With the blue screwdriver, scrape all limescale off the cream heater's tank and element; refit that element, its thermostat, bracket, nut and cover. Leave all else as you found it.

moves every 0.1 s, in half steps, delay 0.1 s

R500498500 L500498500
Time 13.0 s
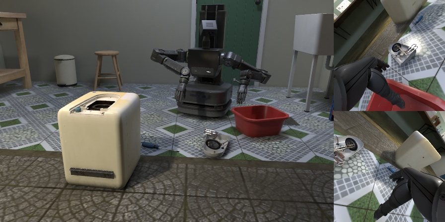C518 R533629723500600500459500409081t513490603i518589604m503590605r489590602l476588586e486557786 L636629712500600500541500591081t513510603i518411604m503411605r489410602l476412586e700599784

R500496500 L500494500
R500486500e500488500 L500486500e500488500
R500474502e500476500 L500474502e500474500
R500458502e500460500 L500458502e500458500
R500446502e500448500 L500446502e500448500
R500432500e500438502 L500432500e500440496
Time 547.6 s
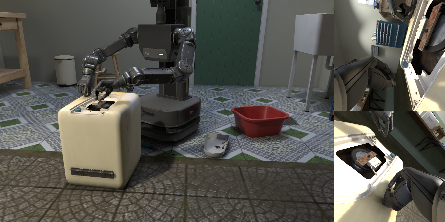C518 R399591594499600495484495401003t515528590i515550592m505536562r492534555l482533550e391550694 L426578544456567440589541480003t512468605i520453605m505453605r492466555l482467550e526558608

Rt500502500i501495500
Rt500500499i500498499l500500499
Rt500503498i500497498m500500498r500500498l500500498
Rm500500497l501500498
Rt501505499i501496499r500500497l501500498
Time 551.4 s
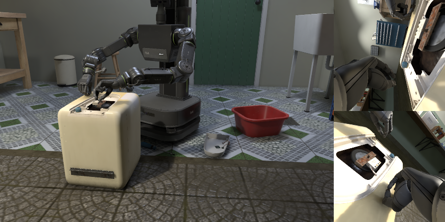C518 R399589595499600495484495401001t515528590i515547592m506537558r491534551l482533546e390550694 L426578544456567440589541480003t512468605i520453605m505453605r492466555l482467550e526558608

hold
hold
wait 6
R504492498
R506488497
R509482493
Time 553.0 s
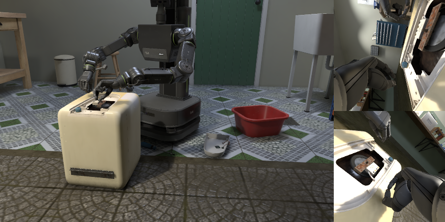C518 R401585593499600495484495401001t515528590i515547592m506537558r491535552l482533547e391548692 L426578544456567440589541480003t512468605i520453605m505453605r492466555l482467550e526558608

hold
hold
hold
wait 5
R516498488
R531498475
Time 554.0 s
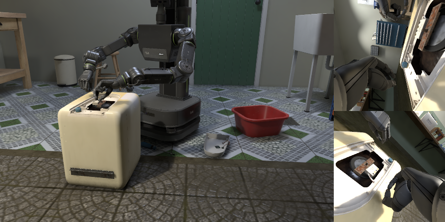C518 R401584592499600495484495401001t515528590i515547592m506537558r491535552l482533547e391548691 L426578544456567440589541480003t512468605i520453605m505453605r492466555l482467550e526558608

R547500463
R551500460
R553500458
R553500458
R553498456
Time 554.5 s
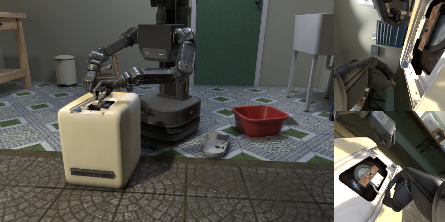C518 R410584585499600495484495401001t515528590i515547592m506537558r491535552l482533547e396547685 L426578544456567440589541480003t512468605i520453605m505453605r492466555l482467550e526558608

R551498456
R551498458
R549500459
R540506470
R527512479
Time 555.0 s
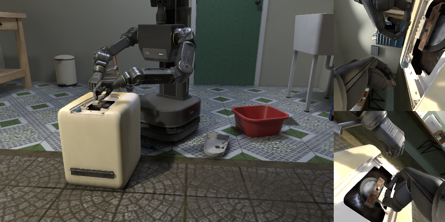C518 R419584577499600495484495401001t515528590i515547592m506537558r491535552l482533547e405546676 L426578544456567440589541480003t512468605i520453605m505453605r492466555l482467550e526558608

R513516489e514498487
R506518497
R502520500
R500518502
R500514502
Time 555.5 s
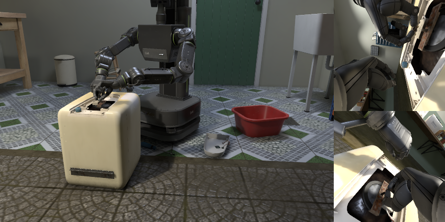C518 R422588575499600495484495401001t515528590i515547592m506537558r491535552l482533547e408546673 L426578544456567440589541480003t512468605i520453605m505453605r492466555l482467550e526558608

hold
hold
hold
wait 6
R500500500506500499500
R500500500514500498500
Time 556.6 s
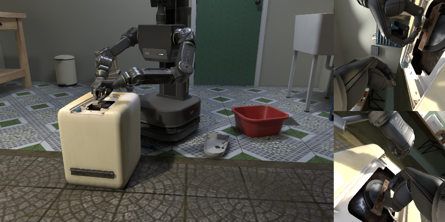C518 R422589575499600495484495401001t515528590i515547592m506537558r491535552l482533547e408547674 L426578544456567440589541480003t512468605i520453605m505453605r492466555l482467550e526558608

R500498500521500496500
R500498500523500497500
R500498500523500497500
R500498500523500497500e534466470
R500498500521500496500
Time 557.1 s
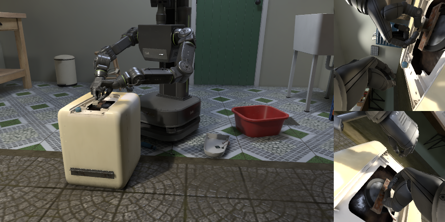C518 R422590575501600507484507402001t515528590i515547592m506537558r491535552l482533547e412544669 L426578544456567440589541480003t512468605i520453605m505453605r492466555l482467550e526558608

R500498500521500496500
hold
hold
R500496502504500500500
hold
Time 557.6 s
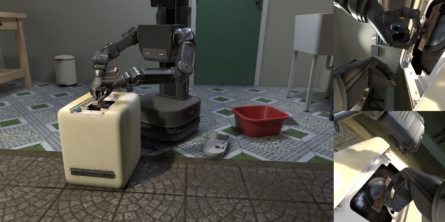C518 R422590575503598518484519403001t515528590i515547592m506537558r491535552l482533547e418538664 L426578544456567440589541480003t512468605i520453605m505453605r492466555l482467550e526558608

R500498502
hold
hold
hold
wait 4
Re498492498
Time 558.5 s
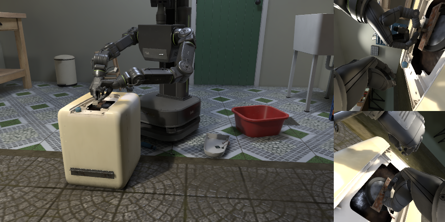C518 R422589575503598519484520403001t515528590i515547592m506537558r491535552l482533547e419538664 L426578544456567440589541480003t512468605i520453605m505453605r492466555l482467550e526558608

R502500502
R502502502
R502502502
Re502492498
hold
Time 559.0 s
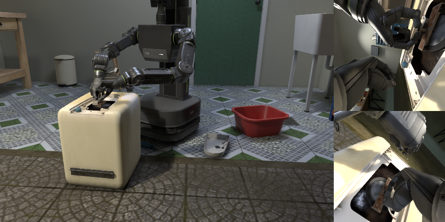C518 R422590575503598519484519403001t515528590i515547592m506537558r491535552l482533547e419537664 L426578544456567440589541480003t512468605i520453605m505453605r492466555l482467550e526559608

hold
hold
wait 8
R500500502
hold
Re500492498
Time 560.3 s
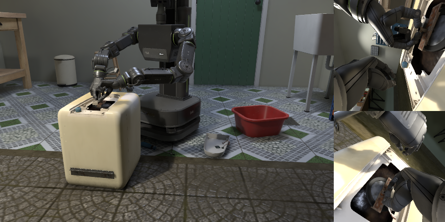C518 R422590575503598519484519403001t515528590i515547592m506537558r491535552l482533547e418536664 L426578544456567440589541480003t512468605i520453605m505453605r492466555l482467550e526558608

R500500502
R500500502
hold
hold
hold
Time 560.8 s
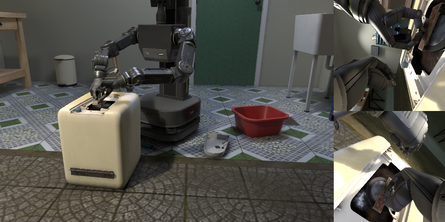C518 R422591575503598519484520403001t515528590i515547592m506537558r491535552l482533547e418535664 L426578544456567440589541480003t512468605i520453605m505453605r492466555l482467550e526558608

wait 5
R500498504498500500500
R500498504496500500500
R500500504494500501500
R502500504494500501500
R502500504494500501500e485500508
R502500504494500501500
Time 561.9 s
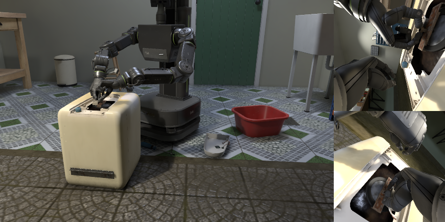C518 R422591575502599517484517403001t515528590i515547592m506537558r491535552l482533547e416536665 L426578544456567440589541480003t512468605i520453605m505453605r492466555l482467550e526558608

R500500504492500501500
hold
hold
Rt500502500i500497498m500500501
R502500502498500500500
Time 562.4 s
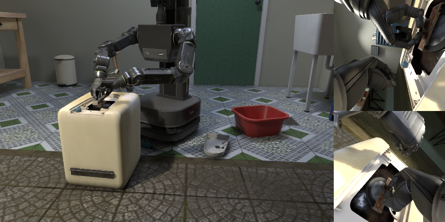C518 R422591575502599513484513402001t515528590i515547592m506537558r491535552l482533547e413536666 L426578544456567440589541480003t512468605i520453605m505453605r492466555l482467550e526558608

hold
hold
hold
R500498502
hold
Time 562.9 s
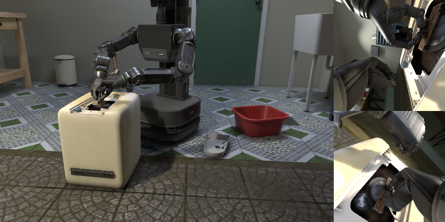C518 R422591575502599512484512402001t514528591i515546592m506537559r491535552l482533547e413536666 L426578544456567440589541480003t512468605i520453605m505453605r492466555l482467550e526558608

hold
hold
hold
hold
R500500502
R500502502
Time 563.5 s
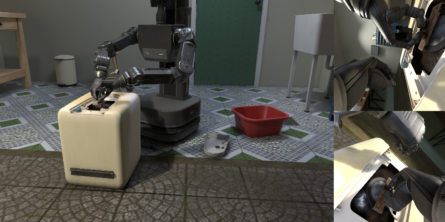C518 R422591575502599512484512402001t514528591i516546592m506537559r491535552l482533547e413536666 L426578544456567440589541480003t512468605i520453605m505453605r492466555l482467550e526558608

hold
R500502502
R502502502
hold
hold
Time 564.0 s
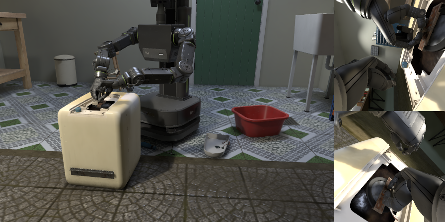C518 R422592575502599512484512402001t514528591i516546591m506537559r491535552l482533547e413536666 L426578544456567440589541480003t512468605i520453605m505453605r492466555l482467550e526558608

hold
R500500502
Rt501502499i500498500
hold
hold
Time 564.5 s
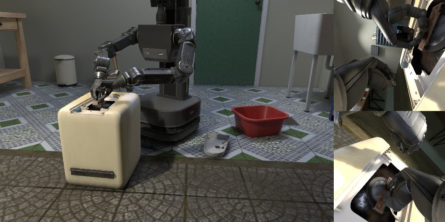C518 R422592575502599512484512402001t515528591i515546592m506537559r491535552l482533547e413537666 L426578544456567440589541480003t512468605i520453605m505453605r492466555l482467550e526558608

R500500502
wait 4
Rt500501499i500499499
Rt499500500i500499500
Rt500499500i500501500
Rt500498500i500502500
Rt500497500i499503500
Rt500496500i499504500
Rt500495500i499508500m500500502r500500502l500500501
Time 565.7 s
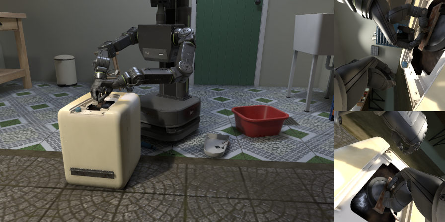C518 R422592575502599512484512402005t515526591i515549592m506537559r491535552l482533547e413537666 L426578544456567440589541480003t512468605i520453605m505453605r492466555l482467550e526558608

Rt500497500
Rt500499500r500499502l500500501
Rm500500502r500500501l500500501
R500494502r500500501l500500501
R502484502498500500500r500500501l500500501
R500466504490500501500l500500501
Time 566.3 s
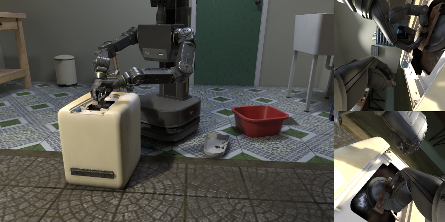C518 R422592575502599512484512402011t515523591i514556592m506536562r492534554l482533549e413537666 L426578544456567440589541480003t512468605i520453605m505453605r492466555l482467550e526558608

R500446504479500504500
R499444506475500503500
hold
R502478504490500501500
hold
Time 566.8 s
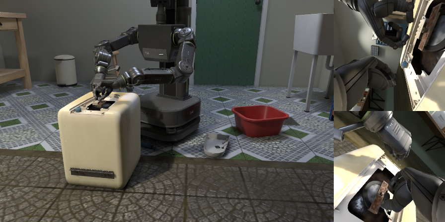C518 R422584575500600502484502401011t515523591i514556592m506537562r492534555l482533549e406535670 L426578544456567440589541480003t512468605i520453605m505453605r492466555l482467550e526558608

hold
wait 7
Rt502501501i500502501
Rt519511502i499516506m499501512r500499503l500500501
Rt535526496i500537506m498520536r499504524l500499511
Rt538541485i503552496m497563540r495535545l494515533
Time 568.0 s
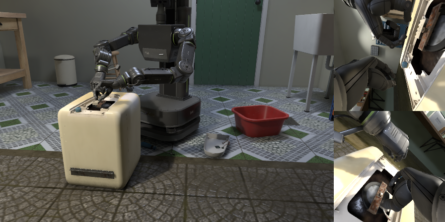C518 R422583575500600500484500401011t519524592i514560594m505536564r492534556l482533550e406535671 L426578544456567440589541480003t512468605i520453605m505453605r492466555l482467550e526558608

Rt523549474i508545487m499589512r494580530l485551533
Rt500544472m500575489r495584504l484565515
Rt489528481i506510492l488553494
Rt492512491i502504497m501506495r500513491l494526486
Rt497497502i496486512m500482512r500497502l500509492
